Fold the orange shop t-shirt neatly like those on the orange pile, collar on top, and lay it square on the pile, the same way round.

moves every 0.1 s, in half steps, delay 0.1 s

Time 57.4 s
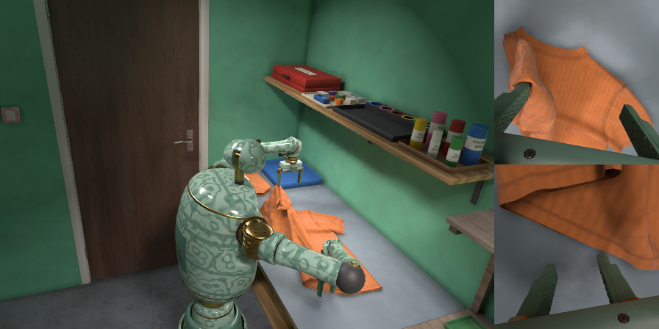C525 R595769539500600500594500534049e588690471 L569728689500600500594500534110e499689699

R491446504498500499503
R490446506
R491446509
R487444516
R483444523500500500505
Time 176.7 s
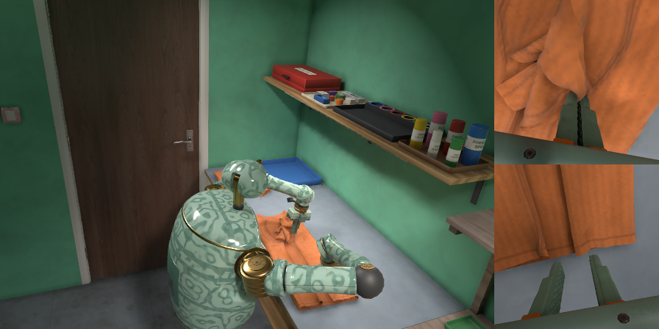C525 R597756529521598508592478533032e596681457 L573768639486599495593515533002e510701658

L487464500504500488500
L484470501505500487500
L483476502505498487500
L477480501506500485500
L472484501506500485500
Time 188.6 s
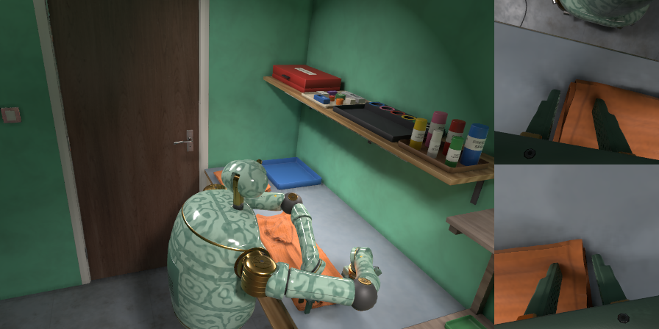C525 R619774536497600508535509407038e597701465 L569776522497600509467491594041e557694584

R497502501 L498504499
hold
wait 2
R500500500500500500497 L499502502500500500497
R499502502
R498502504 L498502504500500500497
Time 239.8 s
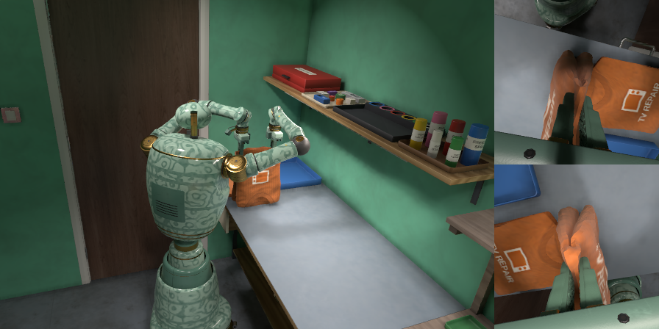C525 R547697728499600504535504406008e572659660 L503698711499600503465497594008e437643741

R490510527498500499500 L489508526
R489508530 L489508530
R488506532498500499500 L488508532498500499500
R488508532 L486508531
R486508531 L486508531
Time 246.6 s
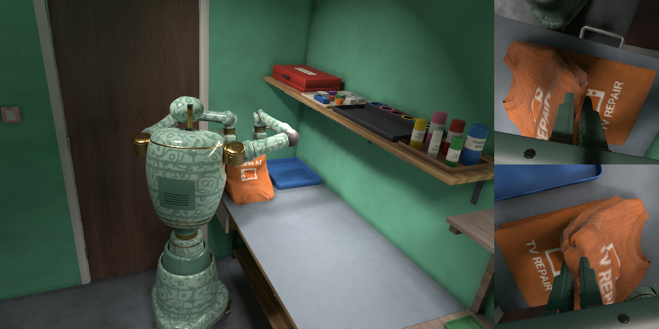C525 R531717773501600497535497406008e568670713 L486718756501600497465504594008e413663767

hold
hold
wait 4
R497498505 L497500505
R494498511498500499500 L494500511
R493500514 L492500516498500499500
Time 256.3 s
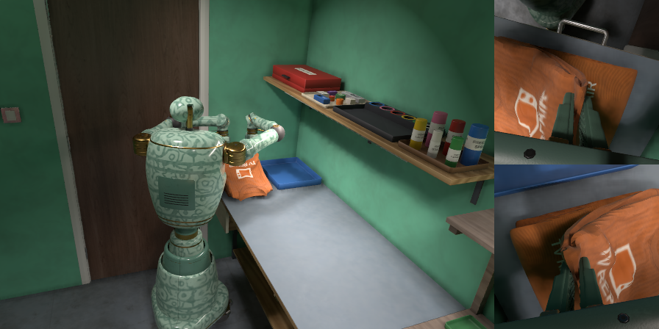C525 R522731796505599486535485407008e551673739 L477732780505599486466515593008e402679774

R491524520496500498500 L491526520497500501500
R491524520 L490524519496500500500
R494526520498500499500 L490526519496500498500
R494528520498500499500 L491528520
R492528519498500499500 L491530520498500499500
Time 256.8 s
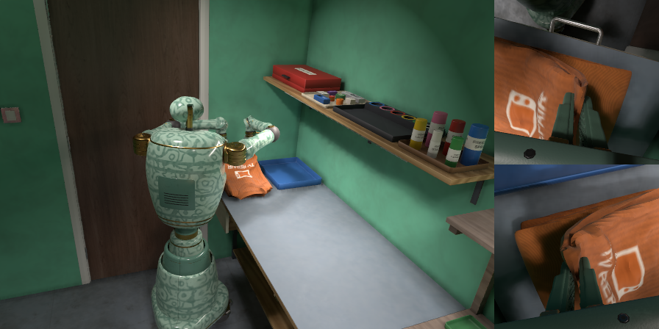C525 R520739802506598483534482408008e544677745 L475740785506598483466518592008e402685775

R492528519498500499500 L492528519
R493528517 L492528516498500499500
R493526517499500497500 L492526516
R494526515 L493526514498500499500
R495524513498500499500 L493524512
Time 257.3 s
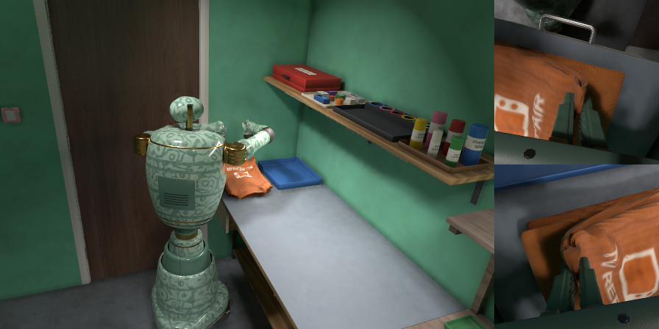C525 R518747807507598481534480408008e538682750 L473748790507598481466520592008e402690775

R494522511 L494524511
R495520509 L494520511498498499500
R496518507 L495516509
R498510504498500499500 L497510505500500500500
hold
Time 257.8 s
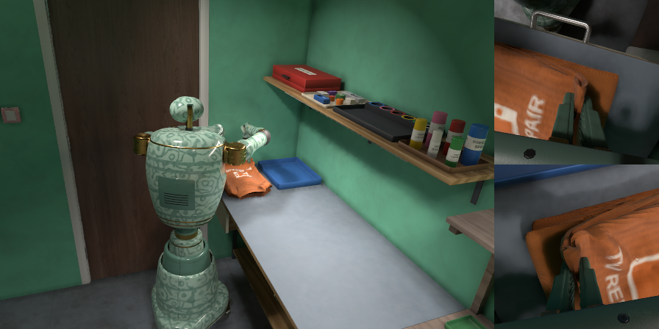C525 R517752809507598480534479408008e533685752 L472753793507598480466521592008e402694774

R500498500
hold
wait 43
R500504500 L498504499
R499510502 L499510502
R500514504 L497514505
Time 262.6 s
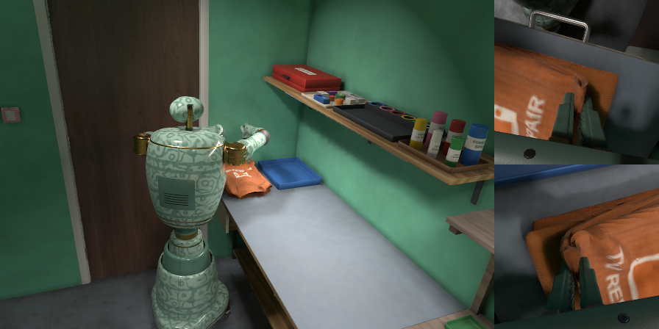C525 R517753810507598480534478408008e532686752 L472754793507598480466521592008e402694774

R499516506 L497516505498500499500
R497518505501498498500 L497518505
R497518505 L497520505
R499518506 L498518504
R499516506498500499500 L498516504
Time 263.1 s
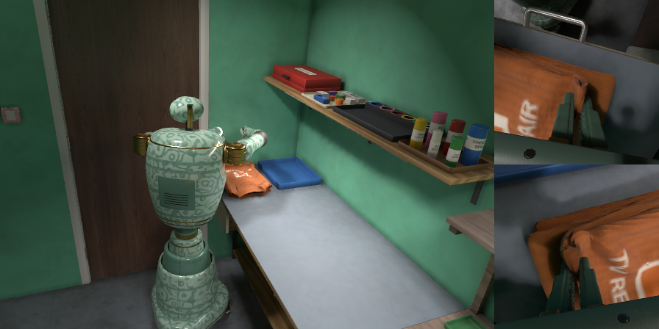C525 R517758811508598480534478408008e529689754 L472759795508598479466522591008e403697773

R497514505 L497516505498500499500
R498512504 L497512505
R499506502 L499506502
hold
L498500499
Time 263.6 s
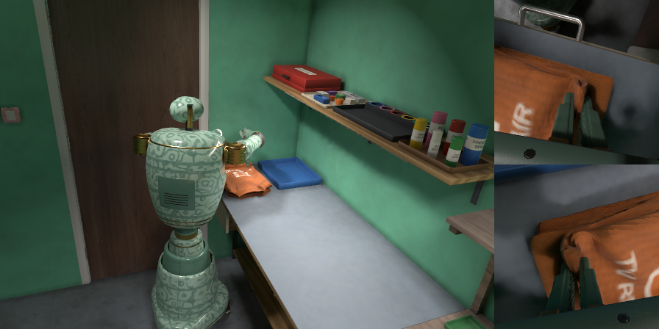C525 R517761813508597479534477409008e526691755 L472762796508597479466523591008e404699772

hold
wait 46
R500500500 L498498499501500503500
R500500500502500501504 L498498499501500503504
L500500500502500501500
R500500500502500501507 L499500502502500501506
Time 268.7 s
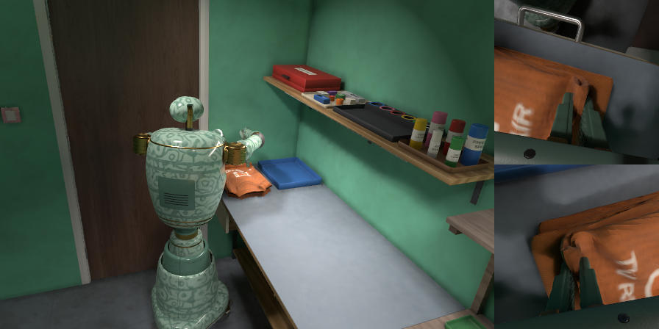C525 R517761813508598480534478408012e527691755 L471762796507598479466522591013e404699772

R497500501502498501500 L497498501504500502500
R497498501504498502507 L499498502504500502507
R498498504504500502500 L498498504504500502500
R497498505504500502507 L498498504504500500507
R496498507504500502500 L496498507504500500500
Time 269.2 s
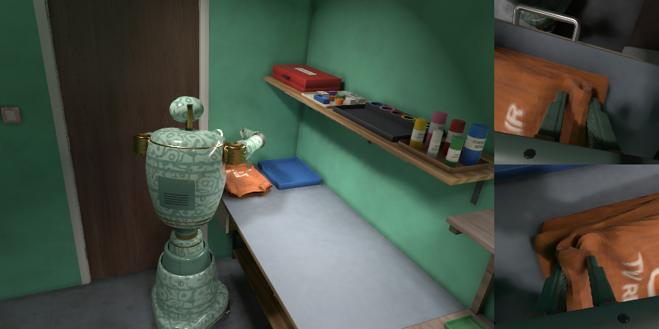C525 R516761814506598482535481408032e528691754 L471762797506598482466519592033e404698772

R496496507504500502506 L495496509504500502506
R496496507506500501500 L498496508505500503500
R496496507506500501504 L499496506505500503504
R498492508505500503500 L496492507506500501500
R496490507505500503504 L496490507506500501503
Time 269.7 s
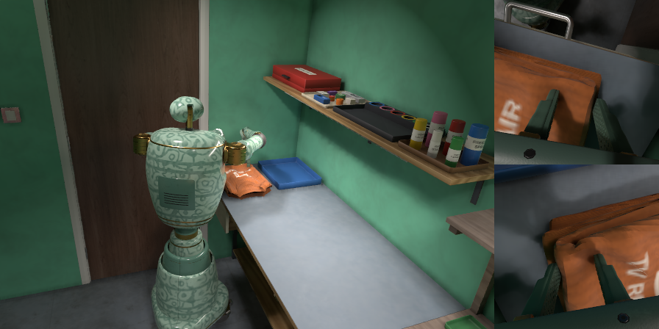C525 R515760816505599486535486408042e528691754 L470761799504599486465514593043e404697773

R496486507506500501500 L497488505504500502500
R497484505506500501500 L498484504504500502500
R499482502 L498482504505500503500
R500482500504500502500 L497482501
R500480500 L499480497504500500500
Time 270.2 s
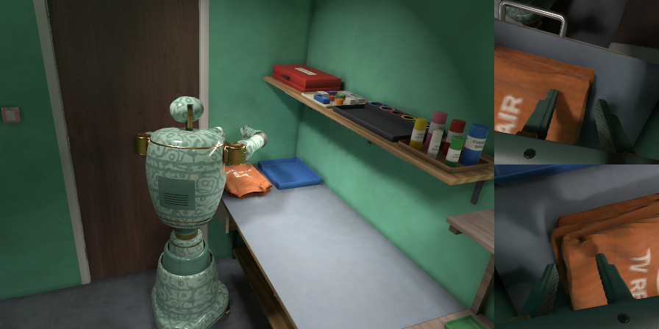C525 R515756817504600491535490407046e531689753 L470758801502600491465509593046e404694773

R501478498504500502500 L500476500
R499476497 L500474500502500501500
R499474497502500501500 L501474498502500501500
R499474497502500501500 L502476496504500502500
R501476498504500502500 L500476496
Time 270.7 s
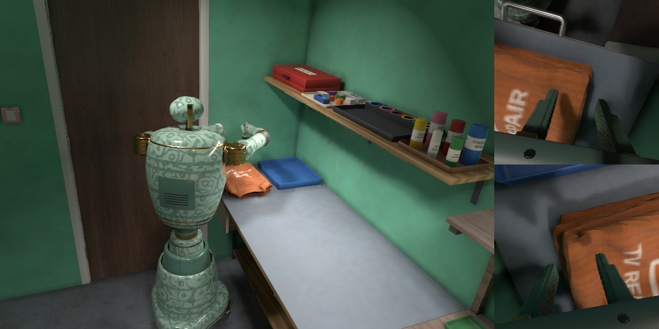C525 R515750817502600493535493407046e534686752 L470751801502600494465507593046e403691774

R499476497 L500476496502500501500
R500478496 L499478497
R499486497 L501486498
hold
hold
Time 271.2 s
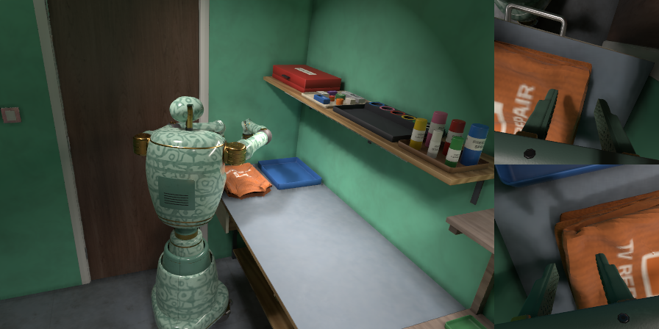C525 R515746817502600495536495407046e535683751 L470747800501600495465505593046e402688774

hold
R503484495503500499503 L501484494502500501504
R503470490503502499507 L501470489502502501508
R502460488 L502462488
R503460486502500501505 L503460486501500498505
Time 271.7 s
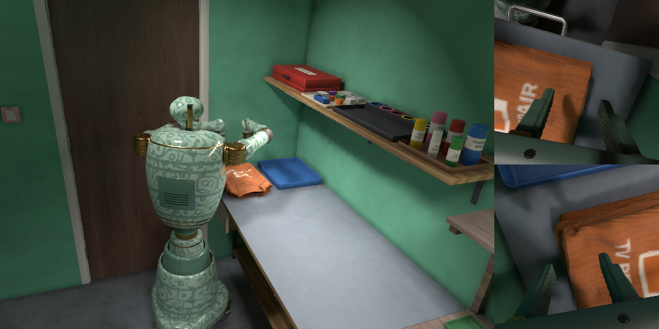C525 R516742816502600496535496406053e538680749 L470743799501600496465504594054e402685775

R506458485 L504456484503500499500
R505456482502500501506 L505454482502500501505
R505454478 L508456477500500500500
R509454475500502500506 L509456475500500500507
R508456472 L510454473502500501500
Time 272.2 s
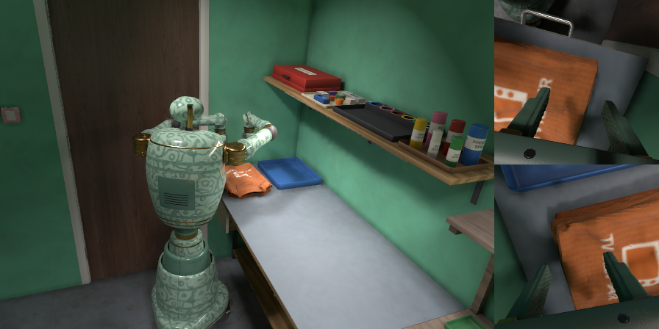C525 R517730811501600498535497406070e544674745 L472731794501600497465503594071e402677775

R509456471502500501507 L510454469502500501506
R511454467 L512454465
R512454464500500500507 L512454464500500500507
R513456462500500500500 L514456460
R513458459500500500506 L514458457502502501507
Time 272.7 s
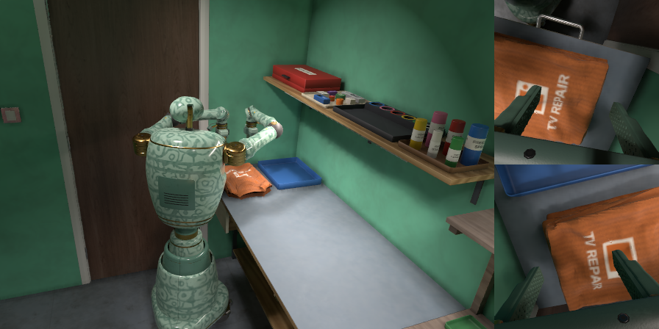C525 R520718802501600499534498406084e551668737 L475719786501600498465502594084e403668773

R514460456 L514460457
R515462454501500503506 L514462456500500500506
R514464456 L515464454
R514466456500500500505 L515466454502500501505
R515470454 L514468456
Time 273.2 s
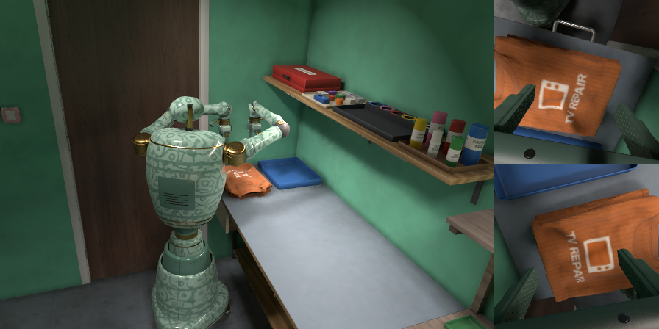C525 R524708791500600500535500406101e558663727 L479709774500600499465501594102e407659769

R514472456500500500505 L514472456500500500505
R515476458 L516476457
R514478460500500500504 L515478458500500500503
R513480462 L513480462
R511484467 L511484467
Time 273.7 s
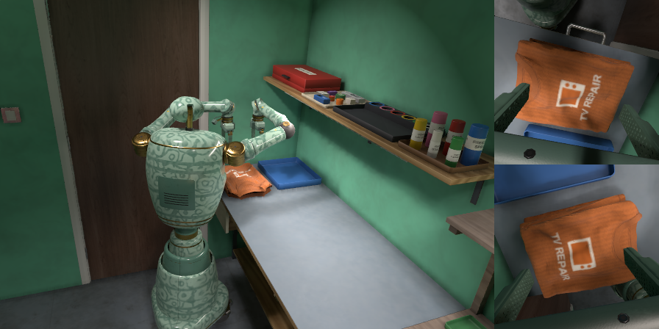C525 R528701779500600501535501406110e564662717 L483702763500600500465500594110e411653764

R506492480 L506492480
R502496492
hold
R498500499
hold
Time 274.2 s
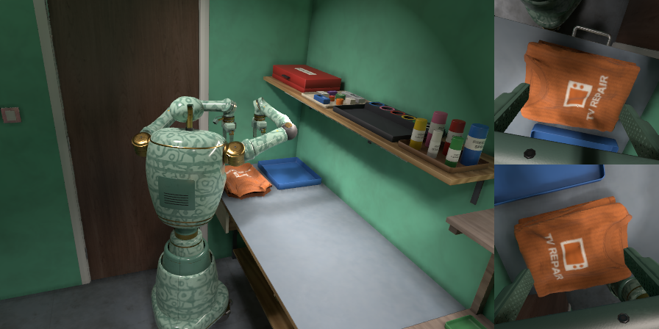C525 R530699776500600500535500406110e565662715 L484701759500600500465500594110e412652763

hold
hold
hold
hold
hold
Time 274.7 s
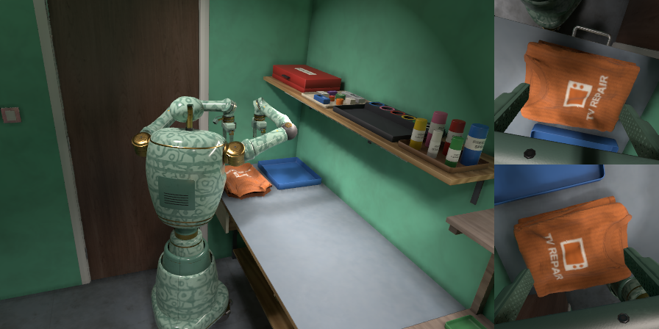C525 R529700776500600500535500406110e565662715 L484701759500600500465500594110e412652763

hold
hold
hold
hold
hold
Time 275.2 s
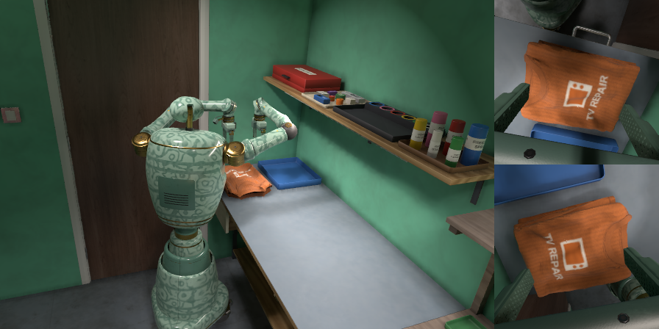C525 R529700776500600500535500406110e565662715 L484701759500600500465500594110e412652763

done
